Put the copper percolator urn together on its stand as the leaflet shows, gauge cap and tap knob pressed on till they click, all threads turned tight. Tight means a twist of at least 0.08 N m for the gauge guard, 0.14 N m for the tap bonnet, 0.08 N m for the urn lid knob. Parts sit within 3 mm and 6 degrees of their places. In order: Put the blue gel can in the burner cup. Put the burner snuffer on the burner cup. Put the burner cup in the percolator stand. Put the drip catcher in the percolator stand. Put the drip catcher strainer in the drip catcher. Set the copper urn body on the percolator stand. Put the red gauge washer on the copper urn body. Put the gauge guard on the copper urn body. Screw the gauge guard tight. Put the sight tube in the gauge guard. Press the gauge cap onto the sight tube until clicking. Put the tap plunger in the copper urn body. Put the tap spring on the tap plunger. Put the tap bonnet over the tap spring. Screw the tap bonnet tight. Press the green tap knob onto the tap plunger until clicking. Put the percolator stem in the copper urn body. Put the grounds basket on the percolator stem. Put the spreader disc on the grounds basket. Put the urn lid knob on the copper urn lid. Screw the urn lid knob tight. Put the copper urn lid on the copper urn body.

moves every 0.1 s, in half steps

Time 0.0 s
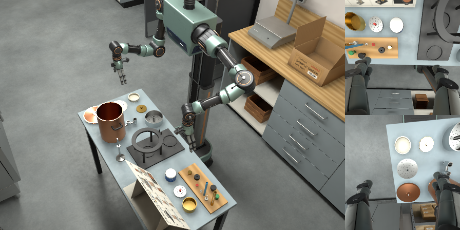C547 R414832650500600500552500414126t500425646i512574647m488574647e478799690 L526830510500600500448500585126t500575645i512426647m488426647e594734528

R501498504 L503496504t500499500i500501500m500501500
L500504498500496500500t500491500i500509500m500509500
L493516491498488500500t500488500i500512500m500512500
R502500502 L488526488500482500500t500489500i500511500m500511500
L486528486500480500500t500491500i500511500m500511500
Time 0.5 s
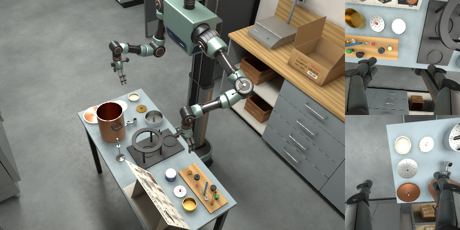C547 R414832650500600500552500414126t500425646i512574647m488574647e478799690 L524834508500600501440499580107t500563646i512438647m488438647e595750534

L479544477498470500500t500493500i500511500m500511500
L469562468498460500500t500494500i500511500m500511500
L460576463498452500500t500494500i500504500m500504500
L457584456498446498500t500494500i500504500m500504500
L457588454498444498500t500497500i500500499m500500499
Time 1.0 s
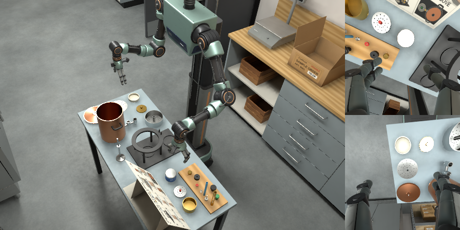C547 R414832650500600500552500414126t500425646i512574647m488574647e478799690 L514854497500600501413500549087t500553646i512449647m488449647e577779547

L457588454498442500500t500497500i500507500m500507500
L464578457496448501500i500502500m500502500
L471562466496460501500i500502500m500502500
L483540478496472501500t500488500i500509500m500509500
L494518489t500499500i500501500m500501500
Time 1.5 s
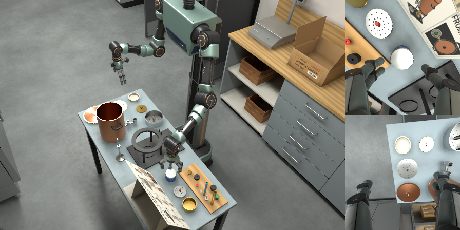C547 R414832650500600500552500414126t500425646i512574647m488574647e478799690 L506871488500600501401500513074t500547646i512456647m488456647e552784548

Lt500500499i500498500m500498500
L502496502498498500500
hold
hold
hold
hold
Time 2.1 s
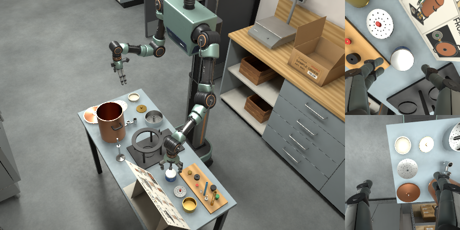C547 R414832650500600500552500414126t500425646i512574647m488574647e478799690 L506871488500600500401500512080t500550645i512452647m488452647e551784548

L500496502
L503494504
hold
hold
hold
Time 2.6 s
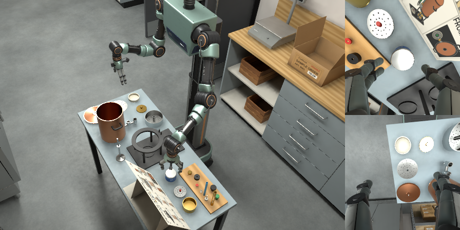C547 R414832650500600500552500414126t500425646i512574647m488574647e478799690 L506871488500600500401500512080t500550645i512452647m488452647e552784548

L498520502
L498542502500502500500t500497500i500503500m500503500
L501548504t500495500
L500540502t500496500i500503500m500503500
L500524502t500496500i500505500m500505500
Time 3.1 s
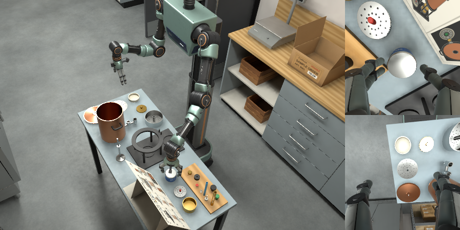C547 R414832650500600500552500414126t500425646i512574647m488574647e478799690 L506881488500600500401500513074t500546645i512454647m488454647e544783547

L502506502i500505500m500505500
Li500505500m500505500
Lt500495500i500505500m500505500
Li500505500m500505500
Lt500495500i500505500m500505500
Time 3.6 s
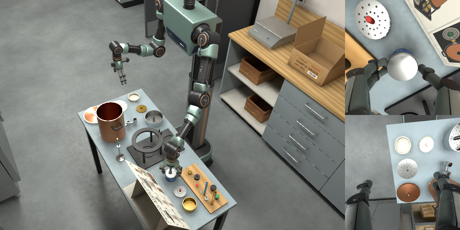C547 R414832650500600500552500414126t500425646i512574647m488574647e478799690 L506882488500600500401500513063t500541645i512461647m488461647e543783547

Lt500500501i500505500m500501500
Lt500496500i500502500m500502500
Lt500491499i500506499m500506499
Lt500485498i500509499m500510499
L501494504i500510499m500511499
L501474504t500485498i500511499m500512499
L499450508500502500500
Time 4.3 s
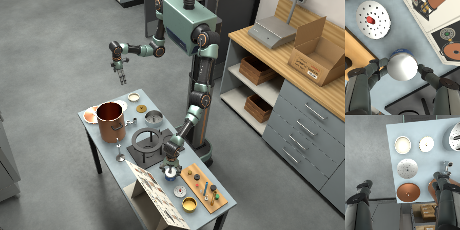C547 R413832650500600500552500414126t500425646i512574647m488574647e478799690 L506879489500600500401500513060t500540645i512463647m488462647e545784547

L494436527500510500500i500511498
L489436550500516500500
L486442559500518500500
L485448553500516500500
L489464536500512500500
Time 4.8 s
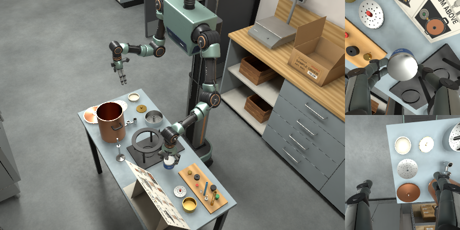C547 R414832651500600500552500414126t500425646i512574647m488574647e478799690 L503864500500600499404500527060t500540645i512463647m488462647e559788553

L494484515
L499494504
hold
hold
B500504500
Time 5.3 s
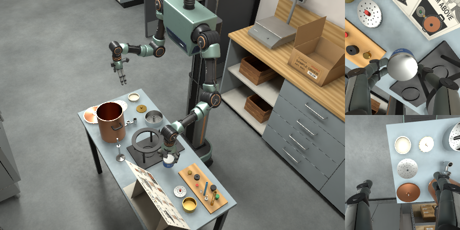C547 R414832650500600500552500414126t500425646i512574647m488574647e478799690 L502863501500600500404500528060t500540645i512463647m488462647e560788554

B501513501
B503525502
B505538503
B506548503
B507557504
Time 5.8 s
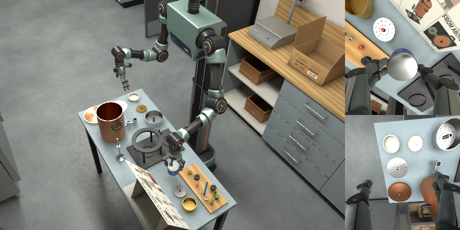C547 R421832633500600500553500415126t500425646i512574647m488574647e485799675 L511863485500600499404501527060t500540645i512463647m488462647e567788540

B507561505
B507563505
L501496506500500500500 B507563504
B506559504
B506554504
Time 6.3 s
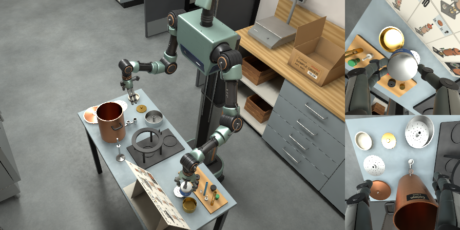C547 R436832600500600500554500416126t500425646i512574647m488574647e498799644 L529864453500600500403500526060t500540645i512463647m488462647e583788510

B505546504
B504534503
B503523502
B501511500
hold
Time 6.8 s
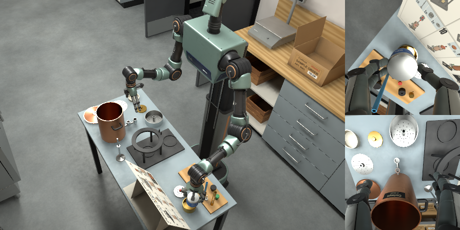C547 R443832586500600501555501416126t500425646i512574647m488574647e505799629 L536864440500600500403500525060t500540645i512463647m488462647e592788495

L499492508
hold
L504498497
hold
hold
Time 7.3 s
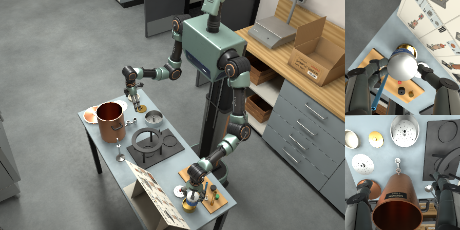C547 R442832587500600500555500416126t500425646i512574647m488574647e506799628 L536863441500600500403500525060t500540645i512463647m488462647e592788495

hold
hold
hold
L498504512500504500500
L495514521500506500500
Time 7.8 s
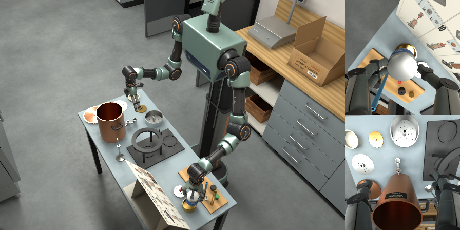C547 R442832587500600500555500416126t500425646i512574647m488574647e506799628 L535864442500600500404500527060t500540645i512463647m488462647e592788496

L493516525500506500500
L495512523498506500500
L498506514
hold
hold
hold
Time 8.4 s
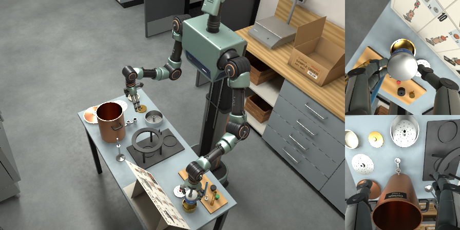C547 R442832587500600500555500416126t500425646i512574647m488574647e506799628 L534867446500600499405501530060t500540645i512463647m488462647e591790499

L496504486502500500500
L490512475
L491516479
L497516492500500500500
L502516500
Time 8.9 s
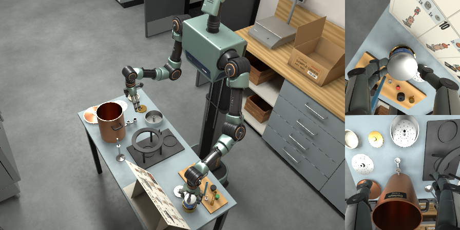C547 R442832587500600500555500416126t500425646i512574647m488574647e506799628 L532871441501600500405500530060t500540645i512463647m488462647e585789496

L503516504
L503520504
L500526502
L500530502
L500526502
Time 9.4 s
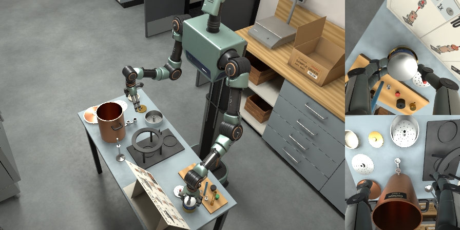C547 R442832587500600500555500416126t500425646i512574647m488574647e506799628 L533878441500600501405500530060t500540645i512463647m488462647e581790497

L500514502
hold
hold
L503496504
hold
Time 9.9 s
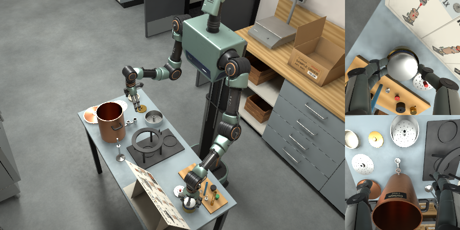C547 R442832587500600500555500416126t500425646i512574647m488574647e506799628 L533881441500600500405500530060t500540645i512463647m488462647e580789497

Lt500489498i500508499m500509499
Lt500496500i500503500m500503500
Lt500501500i500499500m500499500
Lt500502500i500498500m500498500
Lt500503500i500497500m500497500
Lt500504500i500496500m500496500
Lt500506500i500493500m500494500
Lt500504500
hold
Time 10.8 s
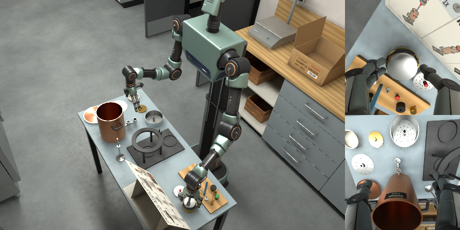C547 R442832587500600500555500416126t500425646i512574647m488574647e506799628 L533880441500600500405500530074t500547646i512456647m488455647e580789497

hold
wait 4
L500494502
L500474502
L502454502
L502446502
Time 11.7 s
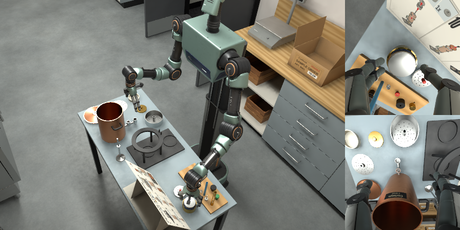C547 R442832587500600500555500416126t500425646i512574647m488574647e506799628 L532876441500600500405500530076t500547646i512454647m488454647e583790497

L502450502
L503468504
hold
hold
hold
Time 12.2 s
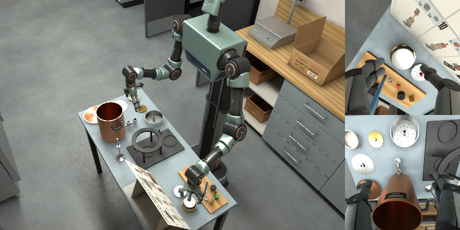C547 R442832587500600500555500416126t500425646i512574647m488574647e506799628 L533869441500600500405500530076t500547646i512454647m488454647e586789496

R505518523t500504500i500496500m500496500 L495484511503516504500
R511540547t500512500i500488500m500488500 L491468521503534506500
R514560571500500500500 L487452534503552510500
R514572585t500510499i500489499m500489499 L484444543504562512500
R517580589t500507499i500490499m500490499 L482442545504566512500
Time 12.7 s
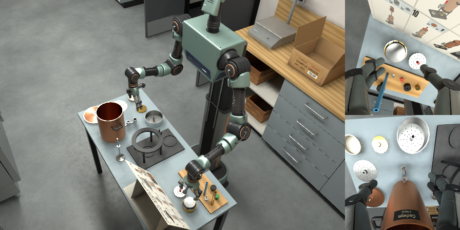C547 R445844600500600501555500416107t500437646i512561647m488561647e509799645 L530860448494600504421493561076t500547646i512454647m488454647e592789497

R516582587t500506500i500489500m500489500 L482442543504566514500
R516584587t500506500i500488500m500488500 L480440541502566516500
R514584585t500506500i500487500m500487500 L482442541500566516500
R516580583498502500500t500507500i500488500m500488500 L482442541498566516500
R516578583t500508500i500488500m500488500 L484442541498568516500
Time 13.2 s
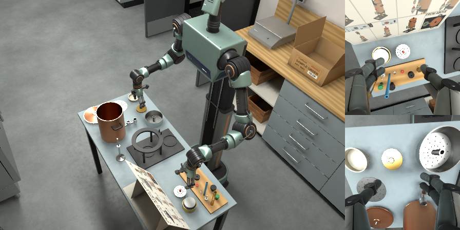C547 R449867623501600500554500416080t500447645i512544646m488544646e513794668 L524845459485598510473486595076t500547646i512454647m488454647e599788497

R514564569t500509500i500488500m500488500 L482442543496566517500
R509546547t500509500i500488500m500488500 L482442543497564519500
R506524525t500509500i500488500m500488500 L484442541495564521500
Rt500509500i500494500m500494500 L483442539493566521500
Rt500512500i500495500m500495500 L482442541491566521500
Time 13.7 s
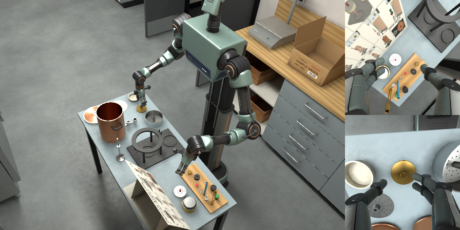C547 R450878634500600500554500416051t500459646i512528647m488528647e513791674 L519829470476596517535493593076t500547646i512454647m488454647e603785495

Rt500512500i500496500m500496500 L482442543491564523500
Rt500512500 L482442543489562524500
Rt500503499i500496499m500496499 L484444543487562524500
Rt500511497i500490498m500490498 L482442543487562524500
Rt500503500i500498500m500498500 L482442541487560524500
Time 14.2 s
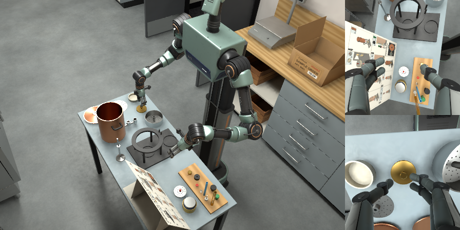C547 R450878634500600500554500416034t500472645i512523646m488523646e514791674 L514815480468592522578513562076t500547646i512454647m488454647e604783492

Rt500510498i500495499m500495499 L482442541484560527500
Rt500498501i500505501m500505501 L482442543482562529500
Rt500498501 L484444543482560529500
L484442543482558529500
L482442541480558529500
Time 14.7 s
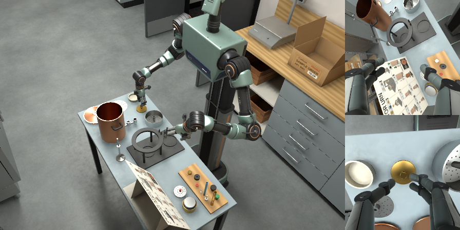C547 R450878634500600500554500416029t500476645i512522646m488522646e514791674 L508800492459587528591540508076t500547646i512454647m488454647e602783491

L482446541480556529500
L486456532483544525500
L491468523488530518500
L496480515493518511500
hold
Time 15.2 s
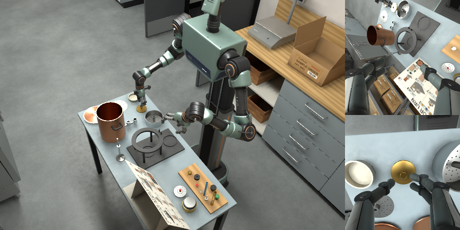C547 R450878634500600500554500416031t500475645i512523646m488523646e514791674 L504788500453582533574557465076t500547646i512454647m488454647e596785491

hold
hold
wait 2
R502498502 L504500499
hold
hold
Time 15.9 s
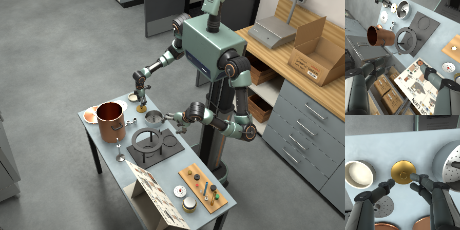C547 R451878634500600500554500416031t500475645i512523646m488523646e514791674 L504788500453582533574557465076t500547646i512454647m488454647e597784491

R502498500
hold
R502502500
R502520500
R502540502t500503500i500497500m500497500
R500546502i500498500m500498500
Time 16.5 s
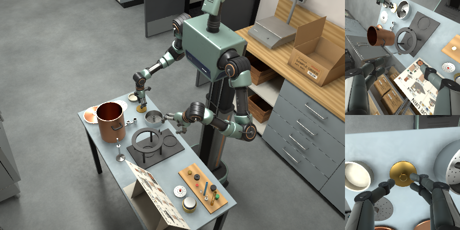C547 R451882634500600500554500416030t500476645i512523646m488523646e514793671 L504788500453582533574557465076t500547646i512454647m488454647e597784491

R502540500i500497500m500497500
R502524500t500505500i500496500m500496500
R502508502i500496500m500496500
R500500502t500505500i500496500m500496500
Rt500505500i500496500m500496500
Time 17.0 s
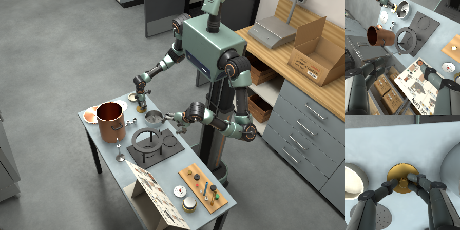C547 R451888634500600500554500416020t500481645i512519646m488519646e513794668 L504788500453582533574557465076t500547646i512454647m488454647e597784491

Rt500505500i500496500m500496500
Rt500505500i500496500m500496500
Rt500505500i500496500m500496500
Rt500499500i500496500m500498500
Rt500499500i500495500m500501500
Rt500504498i500498499m500497499
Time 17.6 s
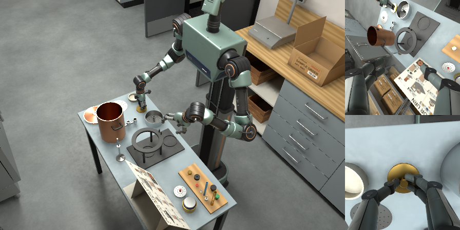C547 R451888634500600500554500416011t500486646i512512647m488514647e513794668 L504788500453582533574557465076t500547646i512454647m488454647e597784491

Rt500510496i500497498m500494498
hold
Rt500509497i500495498m500494498
Ri500494498m500493498
Rt500508497i500493498
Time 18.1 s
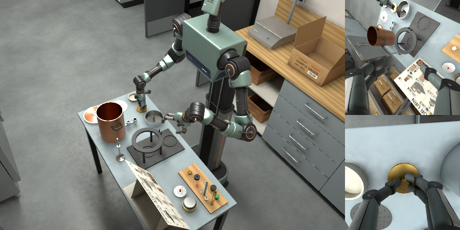C547 R451888634500600500554500416007t500489645i512513646m488514646e513794668 L504788500453582533574557465076t500547646i512454647m488454647e597784491

Rm500493497
Rt500509496m500493497
R502494500i500493497
R502478500m500493497
R501458496i500492497
